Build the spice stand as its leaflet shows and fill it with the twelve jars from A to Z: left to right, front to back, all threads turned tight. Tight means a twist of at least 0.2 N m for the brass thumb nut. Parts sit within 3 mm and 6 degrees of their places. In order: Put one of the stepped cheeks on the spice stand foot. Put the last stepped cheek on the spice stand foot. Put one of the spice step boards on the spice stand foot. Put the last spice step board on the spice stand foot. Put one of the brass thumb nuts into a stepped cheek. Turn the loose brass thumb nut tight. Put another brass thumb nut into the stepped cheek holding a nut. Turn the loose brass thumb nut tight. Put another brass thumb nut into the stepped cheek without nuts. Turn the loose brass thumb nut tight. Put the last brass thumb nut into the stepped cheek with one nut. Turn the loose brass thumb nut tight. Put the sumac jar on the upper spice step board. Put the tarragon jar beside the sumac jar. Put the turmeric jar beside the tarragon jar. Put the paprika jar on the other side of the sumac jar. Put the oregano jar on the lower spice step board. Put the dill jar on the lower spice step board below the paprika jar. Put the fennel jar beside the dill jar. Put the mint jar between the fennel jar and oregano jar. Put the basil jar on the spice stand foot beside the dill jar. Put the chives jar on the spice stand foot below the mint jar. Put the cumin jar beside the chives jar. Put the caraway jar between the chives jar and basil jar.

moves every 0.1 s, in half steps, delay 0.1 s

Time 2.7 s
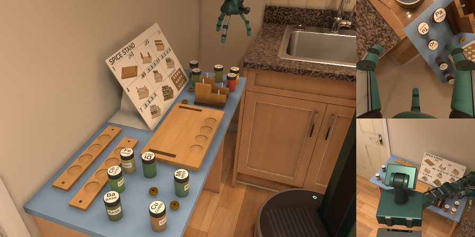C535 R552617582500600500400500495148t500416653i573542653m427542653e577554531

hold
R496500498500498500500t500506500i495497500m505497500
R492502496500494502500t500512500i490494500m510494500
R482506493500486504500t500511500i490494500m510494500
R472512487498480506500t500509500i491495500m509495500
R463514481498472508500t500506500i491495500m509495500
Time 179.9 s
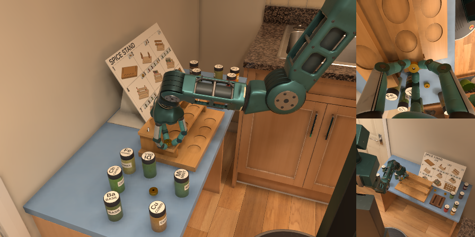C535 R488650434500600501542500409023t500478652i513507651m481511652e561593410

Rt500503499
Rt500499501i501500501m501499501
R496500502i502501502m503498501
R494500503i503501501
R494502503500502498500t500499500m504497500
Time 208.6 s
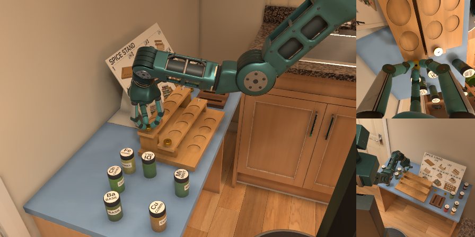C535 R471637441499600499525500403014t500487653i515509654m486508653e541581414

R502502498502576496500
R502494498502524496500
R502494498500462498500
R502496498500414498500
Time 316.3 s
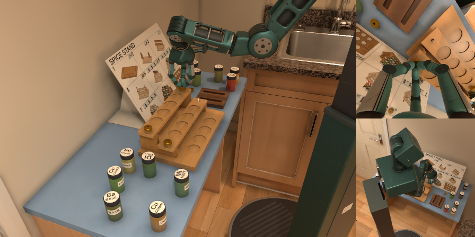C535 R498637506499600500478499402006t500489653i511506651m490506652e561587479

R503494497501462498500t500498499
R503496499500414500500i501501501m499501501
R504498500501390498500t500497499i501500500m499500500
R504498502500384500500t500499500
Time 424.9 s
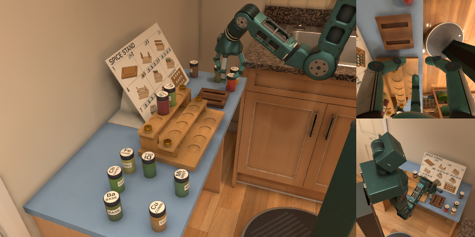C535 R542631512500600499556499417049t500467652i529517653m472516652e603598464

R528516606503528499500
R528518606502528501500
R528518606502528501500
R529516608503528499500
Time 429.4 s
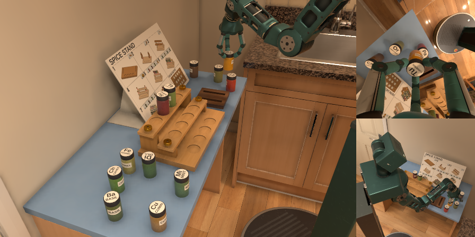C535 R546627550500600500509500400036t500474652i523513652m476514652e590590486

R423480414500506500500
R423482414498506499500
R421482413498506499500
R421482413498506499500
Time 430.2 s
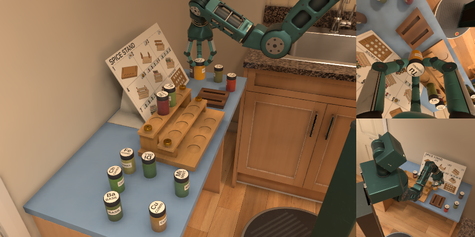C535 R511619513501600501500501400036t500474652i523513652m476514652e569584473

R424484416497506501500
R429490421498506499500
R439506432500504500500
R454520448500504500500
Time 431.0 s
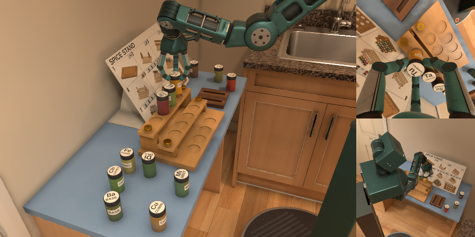C535 R492623493501600500495500400036t500474652i523513652m476514652e556575465

hold
hold
hold
hold
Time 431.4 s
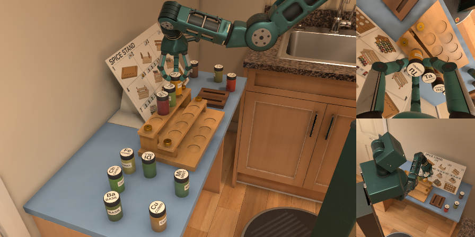C535 R493623493501600500495500400036t500474652i523513652m476514652e556575465

hold
R500504500499500502500
R503510499498500504500
R503516497
R503518497499500502500
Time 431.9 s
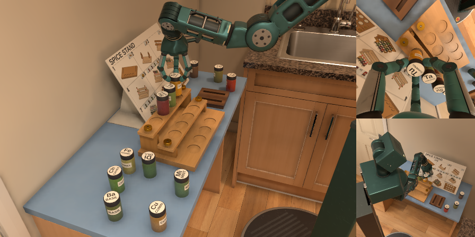C535 R493624493499600500495499400036t500474652i523513652m476514652e557577465

R503516499
R502512501
R500506500
R500502500
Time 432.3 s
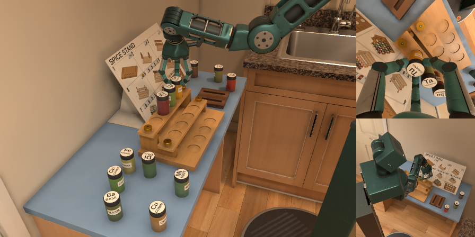C535 R493627493499600499495499400036t500474652i523513652m476514652e558577465

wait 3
Rt500505498i493496497m507496497
Rt500500501i499500500m501500500
Rt500499500i501500500m499500500
R500498500t500498500i501501500m499501500
R500488500i502501500m498501500
R500474500t500497500i502501500m498501500
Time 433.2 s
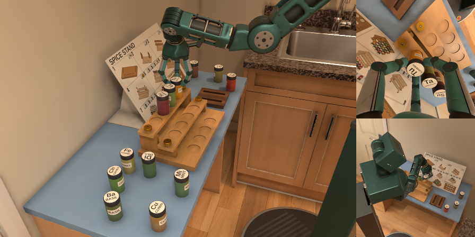C535 R493626493499600499495499400041t500471652i524514653m474515653e558577465

R500454500t500497500i503502500m497502500
R503446503i503502500m498501500
R515454516t500498500
R531476532
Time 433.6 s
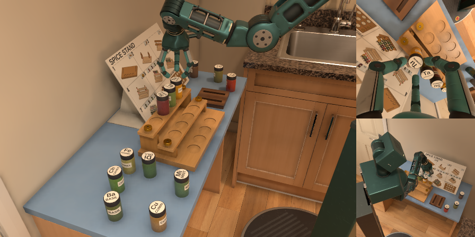C535 R493618493498600499495499400047t500469652i527516653m472516653e557576465

R553502551
R568518567
R577530576
R579534576
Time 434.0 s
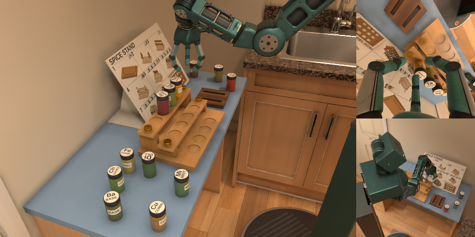C535 R505618504498600499495499400048t500468652i528516653m472516653e564581469

R580536575501500498500
R577536576
R577536576
R577536576
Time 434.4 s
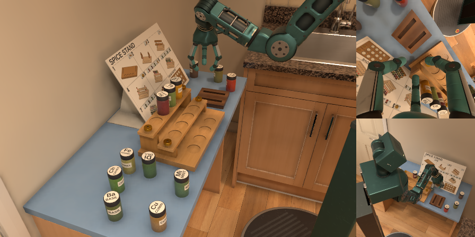C535 R521626519499600499495499400048t500468652i528516653m472516653e576588474

R577538576
R577538576503500499500
R576536573
R574534569501500498500
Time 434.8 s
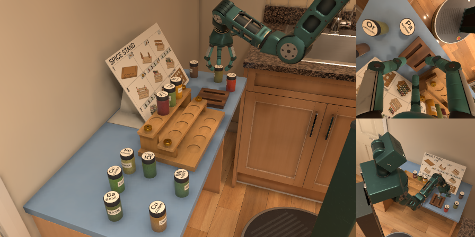C535 R540634536499600500495500400048t500468652i528516653m472516653e588592478

R563534560
R550532550
R532526530
R517518515
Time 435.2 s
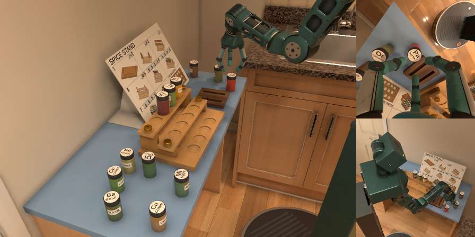C535 R551641546500600499495499400048t500468652i528516653m472516653e593593480

R506510505
hold
hold
hold
hold
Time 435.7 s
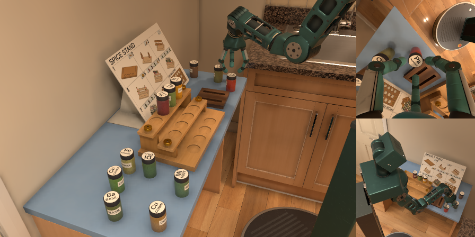C535 R551642547500600500495500400048t500468652i528516653m472516653e594593480

R500510500
R498520499
R500534500
R500542500
R500536500
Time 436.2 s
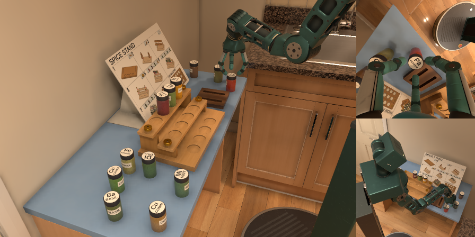C535 R551647547500600500495500400048t500468652i528516653m472516653e594593480

R500524500
R500510500
hold
hold
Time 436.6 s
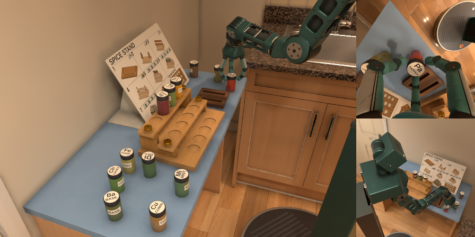C535 R551652547500600499495500400048t500468652i528516653m472516653e594593480

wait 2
Rt500505500i495497500m505497500
hold
Rt500505500i495497500m505497500
Rt500505500i495497500m505497500
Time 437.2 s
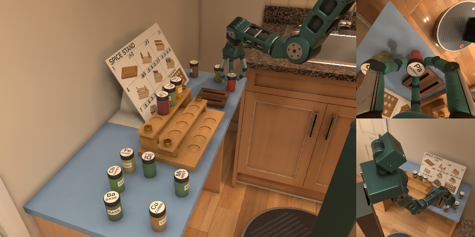C535 R551652547500600500495500400040t500472652i525514653m475514653e594593480

Rt500501500i497498499m503498499
R500498500t500505498i492495496m508495496
R500490500t500509496i487492494m513492494
R500476500t500511495i486492493m515491493
R499460497m514492494
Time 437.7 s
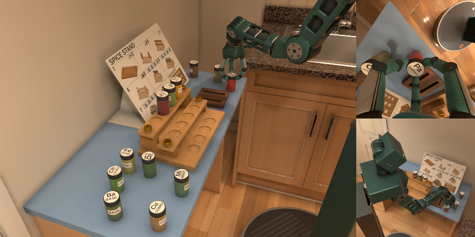C535 R551651547500600500495500400037t500473652i523513652m477514653e594593480

R495448491500498500500t500510496i486492494
R484448468500494500500
R472456441500492500500
R459466417500488500500
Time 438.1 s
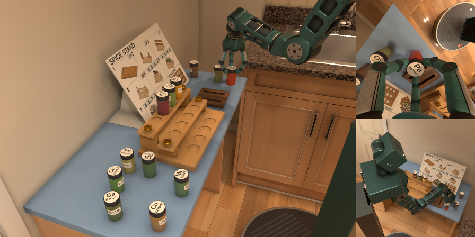C535 R550642544500600500497500400036t500473652i523513652m477513652e594594479

R454472404500486500500
R450478398500486500500
R451480396498486499500
R450480398498484499500
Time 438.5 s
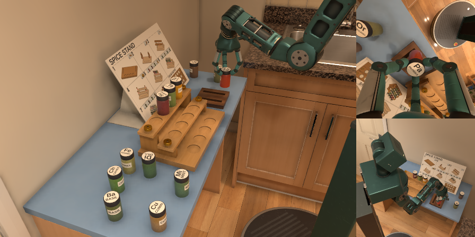C535 R539635523500600501507501400036t500474652i523513652m477513652e593596469

R450480398498484499500
R450482398498484499500
R450480398498486499500
R450480398497486501500
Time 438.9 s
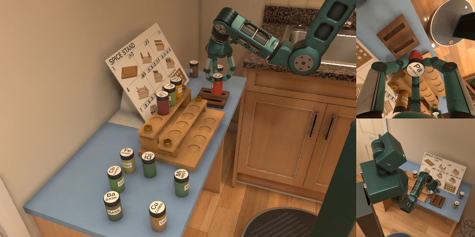C535 R530632505500600501517501401036t500474652i523513652m477513652e591596465

R450480398499484502500
R450480398500484500500
R450480398498486499500
R448480399498486499500
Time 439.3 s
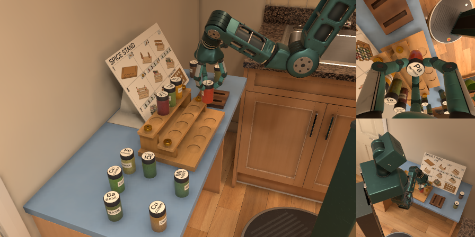C535 R518627481500600501529501404036t500474652i523513652m477513652e583593458

R447480400497484501500
R442480402499484502500
R437480407498486499500
R429480416498486499500
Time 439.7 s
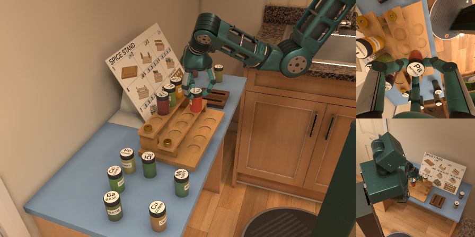C535 R506623461500600501539501408036t500474652i523513652m477513652e573588450

R419482432499488502500
R414488462499492502500
R413494493
R420500516
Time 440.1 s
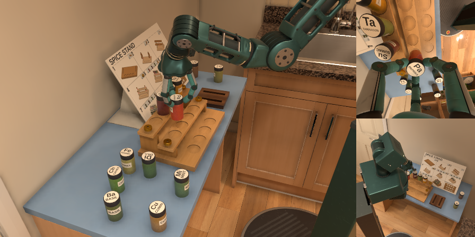C535 R490620450501600501545500411036t500474652i523513652m477513652e558577446

R432504523499498502500
R455510521
R476512513499500502500
R490508507
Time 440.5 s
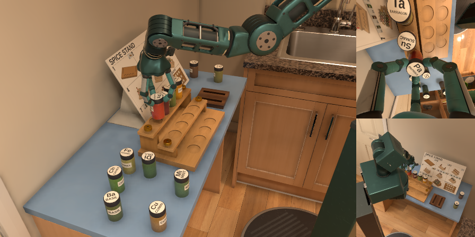C535 R477622453501600500546500411036t500474652i523513652m477513652e550569447

hold
hold
hold
hold
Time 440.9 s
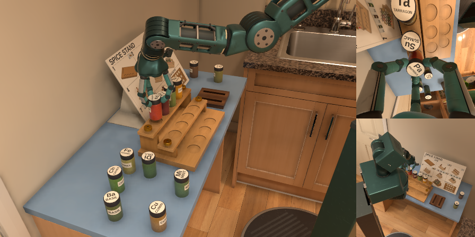C535 R477623454500600500546500411036t500474652i523513652m477513652e550569447

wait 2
R500506500499500502500
R499512502
R501518503497500501500
R501518503
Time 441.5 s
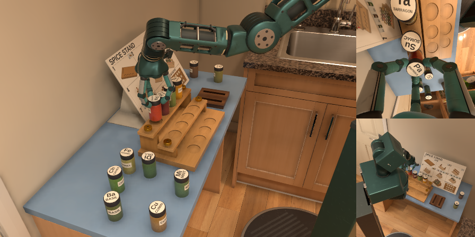C535 R476624454499600499546500411036t500474652i523513652m477513652e550570448

R500518500
R500512500
R500506500
hold
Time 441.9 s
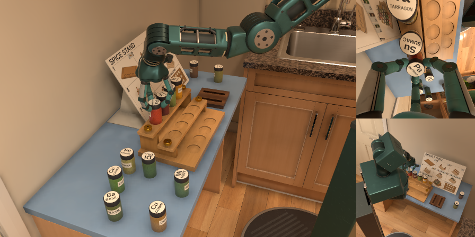C535 R476627454499600499546499411036t500474652i523513652m477513652e550570448

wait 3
Rt500505498i493496497m507495497
Rt500499500i499500500m501500500
Ri501500500m499500500
Rt500499500i501501500m499501500
R500490500t500498500i502501500m498501500
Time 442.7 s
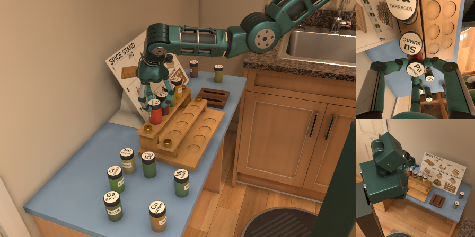C535 R476627454499600499546499411040t500472652i524514652m475514653e550570448

R500474500t500497500i502501500m498501500
R500454500t500497500i503501500m497502500
R503444503
R510450520i502501500
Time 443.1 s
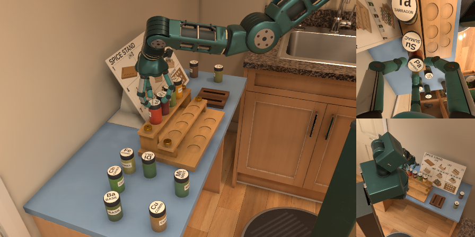C535 R476621454499600499546499411045t500469652i526515652m473516653e550570448

R521466541500502500500
R535486567500504500500t500499501
R546498587500504500500
R551508599501504498500
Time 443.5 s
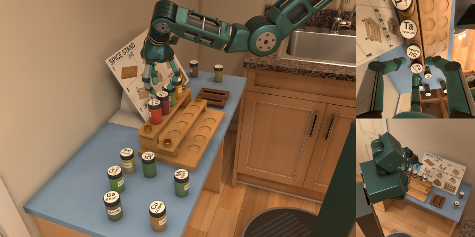C535 R483615466499600499544499410048t500468653i528516653m472516653e555575454

R553510600501504498500
R553512600501504498500
R553514600500504500500
R551514599500504500500
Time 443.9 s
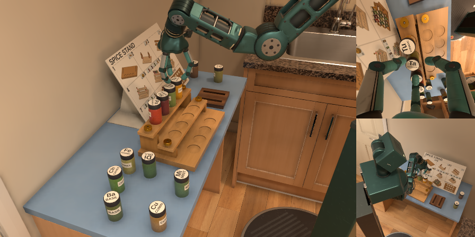C535 R494618487499600499542499409048t500467653i528516653m472516653e564582463

R551516599501504498500
R551514599501506498500
R553514600
R553514600502504501500
